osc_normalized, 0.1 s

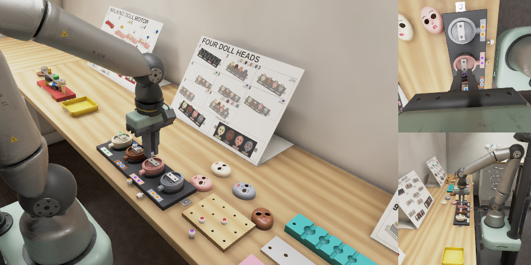R 302 -11 74, 0 0 -100, -100 0 0, 12. Base. Camera -98 -594 558, 60 61 -52, 73 -68 5

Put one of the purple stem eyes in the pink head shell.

[0.001, 0.004, -0.017, 0.000, 0.000, 0.000, 0.99, 0.000, 0.000, 0.000]
